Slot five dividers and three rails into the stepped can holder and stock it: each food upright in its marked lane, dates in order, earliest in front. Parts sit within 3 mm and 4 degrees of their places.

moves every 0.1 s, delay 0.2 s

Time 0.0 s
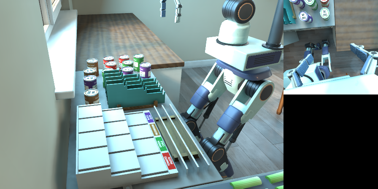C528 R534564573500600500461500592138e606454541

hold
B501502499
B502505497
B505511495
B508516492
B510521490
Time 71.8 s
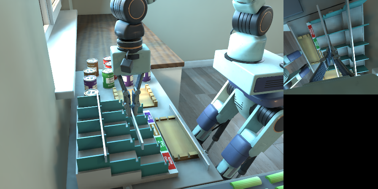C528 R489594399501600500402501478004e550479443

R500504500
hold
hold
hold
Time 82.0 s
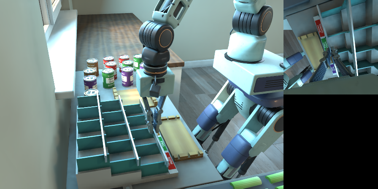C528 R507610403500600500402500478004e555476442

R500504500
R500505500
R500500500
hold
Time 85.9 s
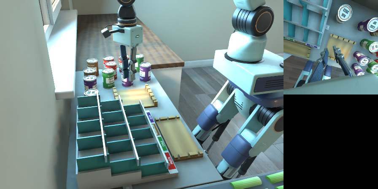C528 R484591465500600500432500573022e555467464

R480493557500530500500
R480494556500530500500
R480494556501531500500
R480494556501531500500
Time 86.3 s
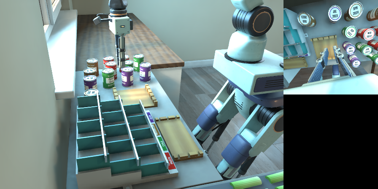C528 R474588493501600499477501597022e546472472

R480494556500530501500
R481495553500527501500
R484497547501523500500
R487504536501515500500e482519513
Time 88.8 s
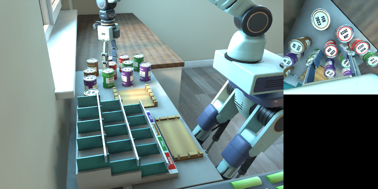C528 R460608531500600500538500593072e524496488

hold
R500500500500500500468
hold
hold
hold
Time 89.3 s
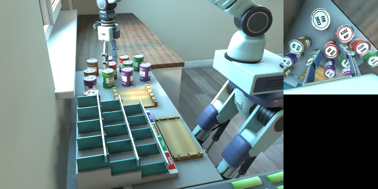C528 R460608531500600500538500593061e524496488

hold
hold
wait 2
R500493500
R500485500
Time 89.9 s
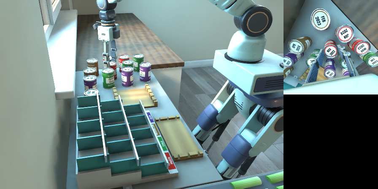C528 R460608531500600500538500593053e524496488

R500470500
R501457498
R503449492
R505448484
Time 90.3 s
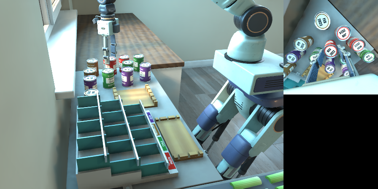C528 R460596531500600500538500593053e528490487

R508457473
R510469463
R513480452e522479471
R516489444
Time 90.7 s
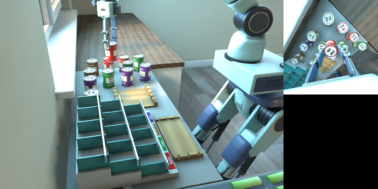C528 R462579522499600500538501593053e534482482

R517496439
R516499441
R517501439500500499500
R517501439
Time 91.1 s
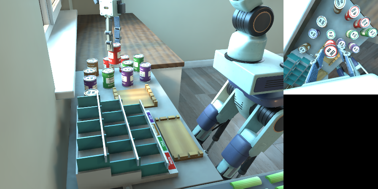C528 R470575495499600500538500593053e548471468

R517501440
R517501440
R517501439
R517501439e516498480
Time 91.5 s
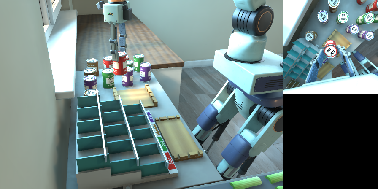C528 R477575472500600500538500593053e555468461

R517501439
R516501440
R516501440
R516501441
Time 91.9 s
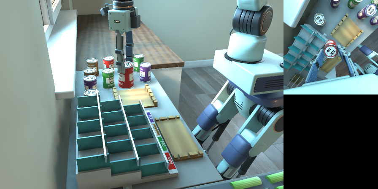C528 R485576442500600500538500593053e564467451

R517501440
R517501440
R516501441
R517501440
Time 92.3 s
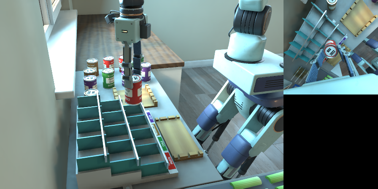C528 R493577416500600500538500593053e567469443

R516501443e507512475
R515502447
R511507457
R509512467
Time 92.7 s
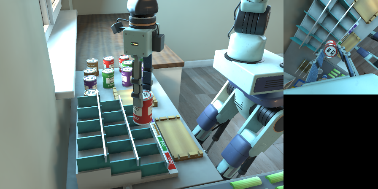C528 R500578391500600500538500593053e570474432

R506518478
R503521488
R501518495
R500510499
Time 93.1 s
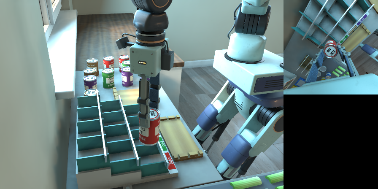C528 R503584380500600500538500593053e570478427

R500504500
hold
hold
hold
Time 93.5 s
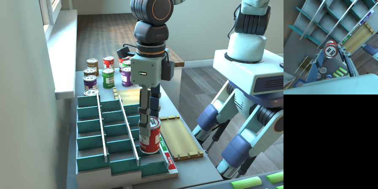C528 R503588380500600499538501593053e569480425

hold
R500503499
R500507498
R500510499499500500500
R500511500
R500517500
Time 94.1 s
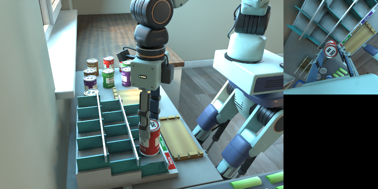C528 R503591379500600499538501593053e568481424

R501523499
R500523499
R500519500
R500512500
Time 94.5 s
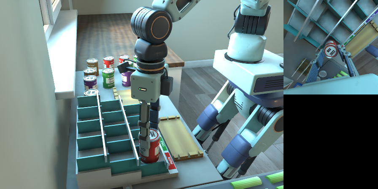C528 R503600379500600499538501593053e566485422

R501507500
R500502500
hold
hold
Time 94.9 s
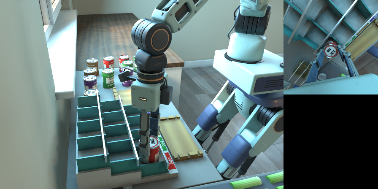C528 R503604379500600499538501593053e565486421

R500501500500500500510
R500501500500500500507
hold
R500500500
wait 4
R500494500
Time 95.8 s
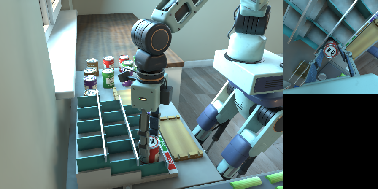C528 R503604379500600499538501593060e565486421

R500485501
R499472503
R498464507
R495464515500501500500
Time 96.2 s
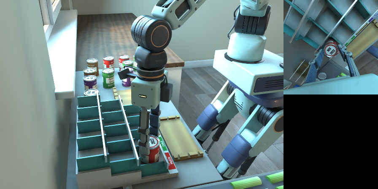C528 R503599379500600499538501593060e566483423

R493471525501503500500
R489482538501510500500
R486491548501517500500e503487515
R483497556501524501500
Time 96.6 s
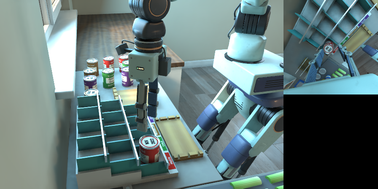C528 R501585387499600499541501591060e568476431

R483499558501529501500
R483500560502531500500
R482501561502531500500
R482501561502531501500
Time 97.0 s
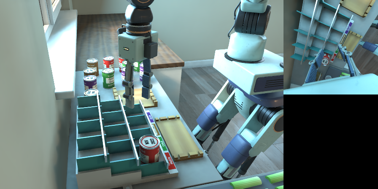C528 R493584412498600500572501569060e568472437

R483500560502531501500
R483500559502531500500
R483501559502530500500e483508503
R482500560502531500500
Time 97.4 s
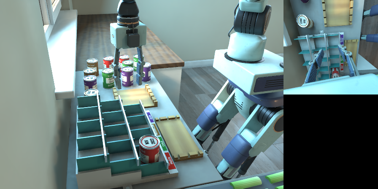C528 R485584438498600503596501529060e563472441

R483500559502531500500
R482501559502530499500
R482501561502531499500
R482500560502530499500
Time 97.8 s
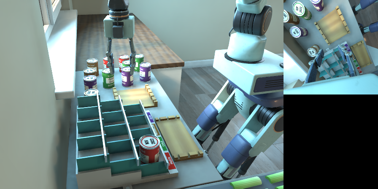C528 R477584465500600505598500482060e552476444

R483500559502530500500
R483500560502531500500
R483500559502531499500
R482500559501530499500
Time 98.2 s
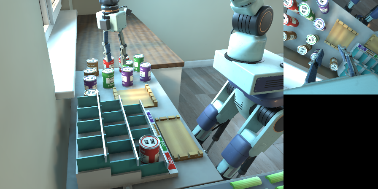C528 R470584488504600506583500444060e542482449

R482501559501530499500
R482500562501531499500
R483500561501530499500
R484500558501528500500
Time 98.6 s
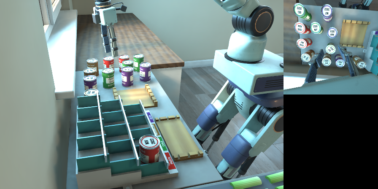C528 R462584513509599505549499413060e527494463

R485501551501523500500
R489507542501515500500
R492514533500508501500
R495520521500504501500
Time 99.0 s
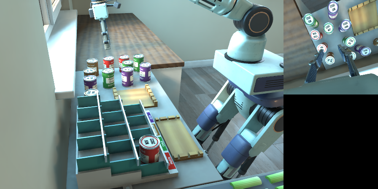C528 R455585541513599501506500400060e516511491

R498522511
R500518504
R501511502
R500505500
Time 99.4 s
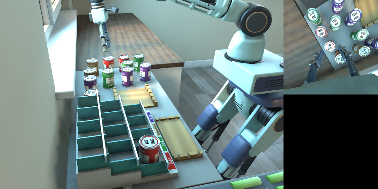C528 R453593549513599500501499400060e515517497

Re498503496
R500500500
hold
hold
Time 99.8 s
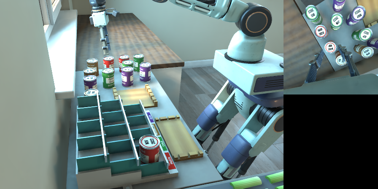C528 R453595549512599500501500400060e514518496

hold
R498506501500500500512
R497512501
R498515501
R501514501
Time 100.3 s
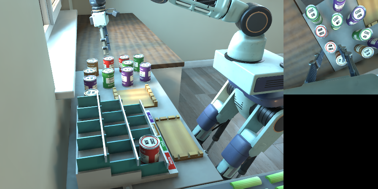C528 R453596549512599500501500400060e514519496

R502517500
R502520499
R501517500
R501510500
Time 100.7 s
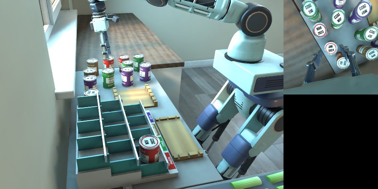C528 R453604549512599500501500400072e513522496

R501504500
hold
hold
R500500500500500500468
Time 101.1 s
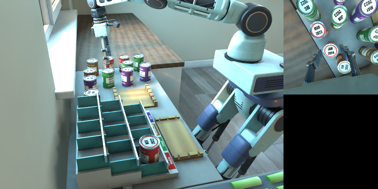C528 R454608549512599500501500400072e513523496

hold
hold
hold
hold
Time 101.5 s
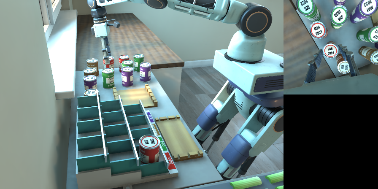C528 R454608549512599500501500400054e513523496

hold
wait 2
R500493500
R500485499
R500470495
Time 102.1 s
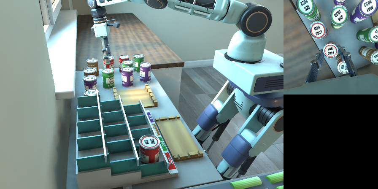C528 R454608549512599500501500400053e513523496

R501460489
R502457478500497500500
R502461468500493500500
R503471455500483499500
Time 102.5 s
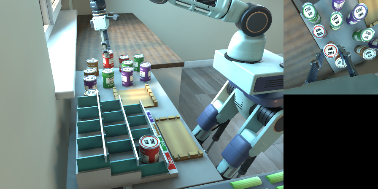C528 R454594546512599500502500400053e515513491

R503478445500473499500e511474451
R504486439500466499500
R504490440500463499500
R504493440499462500500
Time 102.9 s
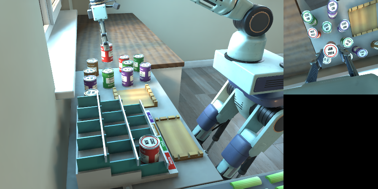C528 R455583525511599504532500405053e521501471

R503492438499462500500
R504492437500462500500
R504492437500461499500
R504492437500461499500e525485473
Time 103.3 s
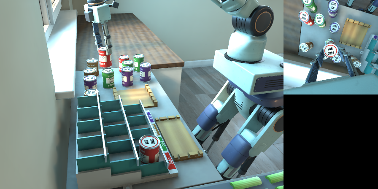C528 R457579499507599509578500438053e532491454

R503491439499462500500e524487477
R504492438499462500500
R504492440499463500500
R503492438499462499500
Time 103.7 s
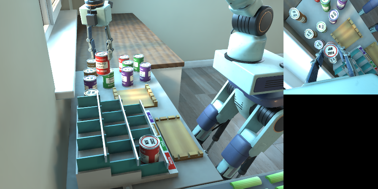C528 R459576472501599512600500491053e543484444

R503492440500463499500
R503491439500463500500
R504491437499462501500
R504492437499462500500
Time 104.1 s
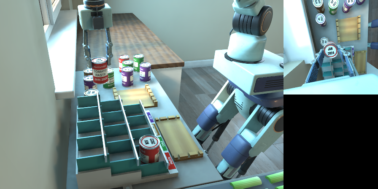C528 R460573448496599512591499541053e549482440

R503492438499462500500
R503492438499462500500
R504491438499462500500
R504491439499462500500
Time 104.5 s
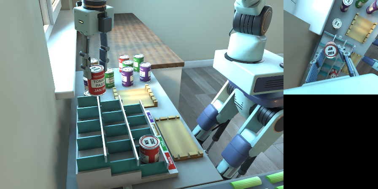C528 R462570421490599508555499584053e552481437

R503492439499463500500
R502493443499467501500
R503495448499473501500
R503500458499482500500
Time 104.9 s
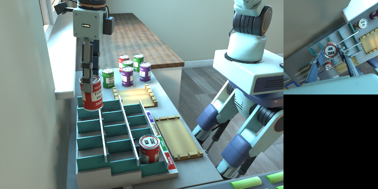C528 R464567394488599501500499600053e551486433

R502507466499490500500
R500516478499496500500
R500520487
R500517495
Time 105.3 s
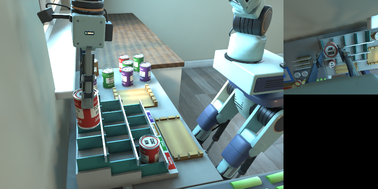C528 R466568373488599497470499595053e546497426

R500510498e503503494
R501504500500500500500e503502495
Re501500499
hold
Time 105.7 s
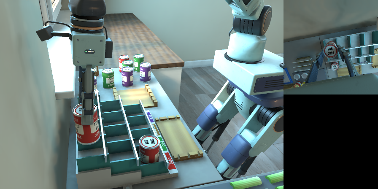C528 R466574371488599496470500595053e546499424

hold
hold
R500503499501499501500
R501507499
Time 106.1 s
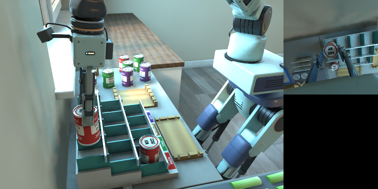C528 R466575371488599497469500595053e546499424

R501510499
R500511500
R500517500
R500522500
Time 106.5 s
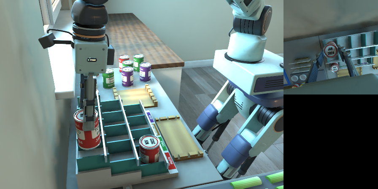C528 R466579371487599497469498595053e546500423

R500522500
R500519500
R501513500
R501507500
